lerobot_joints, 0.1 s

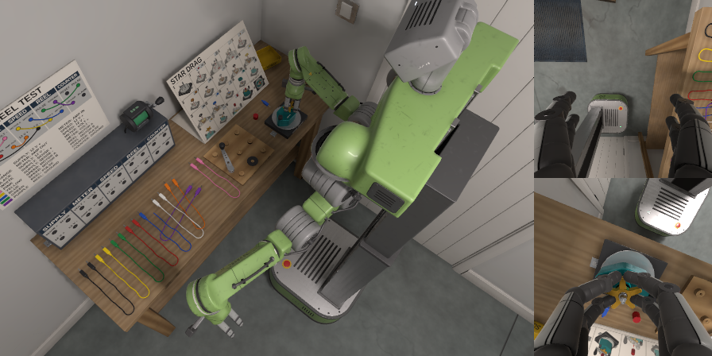R joints 4 -21 58 71 128 138 11, 452 -223 96, 0 0 -100, -38 92 0, 1, tips 19 -9 145, 18 8 144, -18 17 146, -18 -18 146. L joints 80 -28 86 56 116 153 -144, 150 567 190, 1 -1 -100, 100 0 1, 126, tips 18 74 147, 18 -74 147, -18 -74 147, -18 74 147. Torso joints 789. Base. Camera -26 639 1309, 26 -39 -88, -79 -62 4
{"right_j1.pos": 4.2, "right_j2.pos": -20.9, "right_j3.pos": 58.3, "right_j4.pos": 70.8, "right_j5.pos": 127.8, "right_j6.pos": 138.1, "right_j7.pos": 11.0, "right_grip.pos": 1, "right_thumb_x.pos": 18.6, "right_thumb_y.pos": -8.8, "right_thumb_z.pos": 145.0, "right_index_x.pos": 18.4, "right_index_y.pos": 8.4, "right_index_z.pos": 144.4, "right_middle_x.pos": -18.4, "right_middle_y.pos": 16.7, "right_middle_z.pos": 146.2, "right_ring_x.pos": -18.4, "right_ring_y.pos": -17.9, "right_ring_z.pos": 146.1, "left_j1.pos": 79.6, "left_j2.pos": -27.8, "left_j3.pos": 85.8, "left_j4.pos": 56.5, "left_j5.pos": 116.3, "left_j6.pos": 153.0, "left_j7.pos": -143.6, "left_grip.pos": 100, "left_thumb_x.pos": 18.4, "left_thumb_y.pos": 74.0, "left_thumb_z.pos": 146.6, "left_index_x.pos": 18.4, "left_index_y.pos": -74.1, "left_index_z.pos": 146.5, "left_middle_x.pos": -18.4, "left_middle_y.pos": -74.1, "left_middle_z.pos": 146.5, "left_ring_x.pos": -18.4, "left_ring_y.pos": 74.1, "left_ring_z.pos": 146.5, "t1.pos": 789.4, "forward.pos": 0.0, "left.pos": 0.0, "turn_left.pos": 0.0}

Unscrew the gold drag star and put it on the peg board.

{"right_j1.pos": 4.8, "right_j2.pos": -21.9, "right_j3.pos": 62.5, "right_j4.pos": 66.1, "right_j5.pos": 129.5, "right_j6.pos": 135.3, "right_j7.pos": -16.1, "right_grip.pos": 0, "right_thumb_x.pos": 18.5, "right_thumb_y.pos": -0.6, "right_thumb_z.pos": 141.1, "right_index_x.pos": 18.4, "right_index_y.pos": -4.6, "right_index_z.pos": 138.3, "right_middle_x.pos": -18.4, "right_middle_y.pos": -3.5, "right_middle_z.pos": 137.9, "right_ring_x.pos": -18.4, "right_ring_y.pos": 1.7, "right_ring_z.pos": 138.3, "left_j1.pos": 79.6, "left_j2.pos": -27.8, "left_j3.pos": 85.8, "left_j4.pos": 56.5, "left_j5.pos": 116.3, "left_j6.pos": 153.0, "left_j7.pos": -143.6, "left_grip.pos": 100, "left_thumb_x.pos": 18.4, "left_thumb_y.pos": 74.0, "left_thumb_z.pos": 146.6, "left_index_x.pos": 18.4, "left_index_y.pos": -74.1, "left_index_z.pos": 146.5, "left_middle_x.pos": -18.4, "left_middle_y.pos": -74.1, "left_middle_z.pos": 146.5, "left_ring_x.pos": -18.4, "left_ring_y.pos": 74.1, "left_ring_z.pos": 146.5, "t1.pos": 789.4, "forward.pos": 0.1, "left.pos": 0.0, "turn_left.pos": 0.0}
